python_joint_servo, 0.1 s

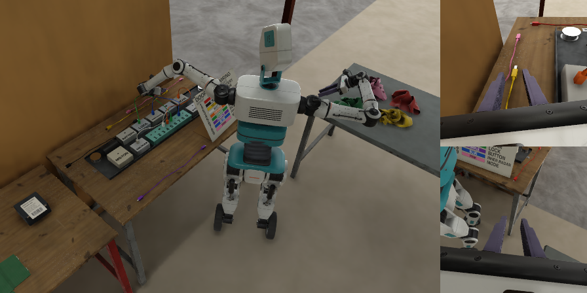R joints 111 98 -102 104 -43 83 107, 362 -344 222, 14 75 -65, 98 -18 0, 31. L joints 106 55 132 62 99 83 -132, 406 693 64, 81 -19 -55, -22 -98 2, 39. Torso joints 376. Base. Camera -1442 93 1496, 69 6 -72, 14 -99 5
right.servo_j([1.930, 1.706, -1.781, 1.813, -0.755, 1.452, 1.876])
right.gripper.move(0.031)
left.servo_j([1.847, 0.965, 2.306, 1.077, 1.732, 1.443, -2.307])
left.gripper.move(0.039)
torso.move(0.376)
base.move(0.000, 0.000, 0.000)

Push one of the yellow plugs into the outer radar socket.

right.servo_j([1.931, 1.706, -1.780, 1.814, -0.754, 1.453, 1.877])
left.servo_j([1.819, 0.936, 2.317, 1.066, 1.724, 1.407, -2.306])
left.gripper.move(0.035)
